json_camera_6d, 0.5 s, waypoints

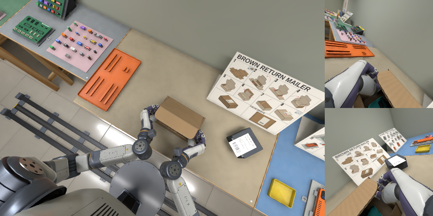R 162 115 735, 13 -68 72, 99 11 -8, 3, tips 16 38 124, 22 58 126, 4 54 127, -12 48 121, -28 51 109. L -14 3 765, 67 -43 61, 64 75 -17, 0, tips 15 -40 124, 21 -55 126, 4 -52 125, -12 -47 121, -27 -50 109. Base. Camera 1645, 2 -31 -95
{"right": {"position": [0.162, 0.115, 0.735], "rotation": [0.029, -0.720, -0.694, 0.991, 0.114, -0.076], "gripper": 0.003, "thumb": [0.016, 0.038, 0.124], "index": [0.022, 0.058, 0.126], "middle": [0.004, 0.054, 0.127], "ring": [-0.012, 0.048, 0.121], "little": [-0.028, 0.051, 0.109]}, "left": {"position": [-0.014, 0.003, 0.765], "rotation": [0.383, -0.506, -0.773, 0.640, 0.748, -0.173], "gripper": 0.000, "thumb": [0.015, -0.040, 0.124], "index": [0.021, -0.055, 0.126], "middle": [0.004, -0.052, 0.125], "ring": [-0.012, -0.047, 0.121], "little": [-0.027, -0.050, 0.109]}, "base": [0.000, 0.000, 0.000]}

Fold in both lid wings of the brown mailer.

{"right": {"position": [0.159, 0.123, 0.728], "rotation": [-0.159, -0.735, -0.659, 0.973, -0.231, 0.023], "gripper": 0.049, "thumb": [0.015, 0.015, 0.124], "index": [0.021, 0.082, 0.124], "middle": [0.004, 0.078, 0.126], "ring": [-0.013, 0.075, 0.122], "little": [-0.028, 0.079, 0.109]}, "left": {"position": [-0.014, 0.005, 0.767], "rotation": [0.383, -0.519, -0.764, 0.649, 0.740, -0.177], "gripper": 0.000, "thumb": [0.015, -0.056, 0.117], "index": [0.020, -0.040, 0.120], "middle": [0.004, -0.048, 0.123], "ring": [-0.012, -0.046, 0.121], "little": [-0.027, -0.050, 0.109]}, "base": [0.000, 0.000, 0.000]}
